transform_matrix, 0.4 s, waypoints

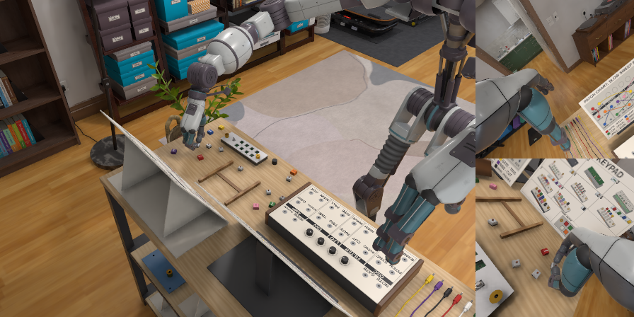R 748 -373 23, 0 0 -100, 84 55 0, 1, tips 24 42 133, 27 72 136, 9 54 83. L 771 487 483, 0 0 -100, -100 0 0, 119, tips 22 14 152, 30 -130 154, 6 -130 154. Base. Camera 1186 669 936, -38 -65 -66, -86 52 -1
right matrix: -0.547 0.837 0.000 0.748 0.837 0.547 0.003 -0.373 0.002 0.002 -1.000 0.023; gripper: 0.001; thumb: 0.024 0.042 0.133; index: 0.027 0.072 0.136; middle: 0.009 0.054 0.083
left matrix: -0.001 -1.000 0.000 0.771 -1.000 0.001 -0.001 0.487 0.001 0.000 -1.000 0.483; gripper: 0.119; thumb: 0.022 0.014 0.152; index: 0.030 -0.130 0.154; middle: 0.006 -0.130 0.154
base: 0.000 0.000 0.000

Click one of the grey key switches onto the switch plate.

right matrix: -0.546 0.838 -0.002 0.745 0.837 0.546 0.003 -0.372 0.003 0.000 -1.000 0.029; gripper: 0.000; thumb: 0.025 0.047 0.131; index: 0.028 0.066 0.133; middle: 0.009 0.056 0.079
